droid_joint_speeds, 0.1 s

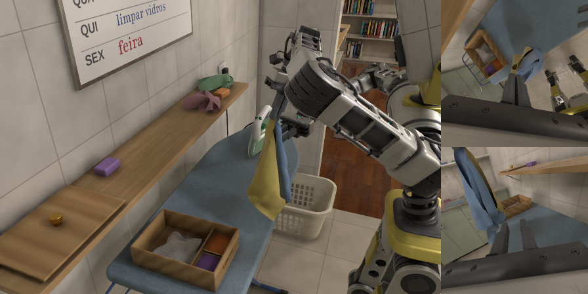R joints 51 76 -77 123 3 16 -117, 414 -132 1070, 46 88 -15, 89 -46 -1, 22. L joints 125 16 -93 99 107 -101 26, 401 42 1230, 28 20 -94, -76 -55 -34, 2. Torso joints 485. Base. Camera 236 941 1653, 30 -81 -50, -94 -33 -2

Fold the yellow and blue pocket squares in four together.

[-0.60, -0.35, 0.39, -0.24, 0.39, 0.34, -0.69, 0.80, 0.24, -0.12, -0.20, -0.12, 0.28, 0.01, 0.43, 0.97, -0.015, 0.000, 0.000, 0.00]
